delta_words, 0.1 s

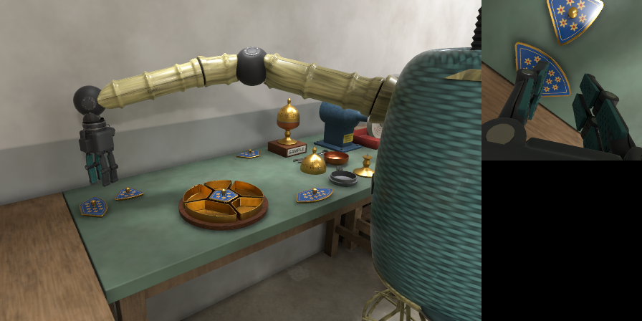R -423 392 937, 1 100 -1, 88 -1 -48, 45. Base. Camera 499, 0 34 94, 100 1 0

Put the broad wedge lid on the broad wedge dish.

R left 27 down 20 away 3 tipaway 1 cw 8 tipleft 1 B500500500
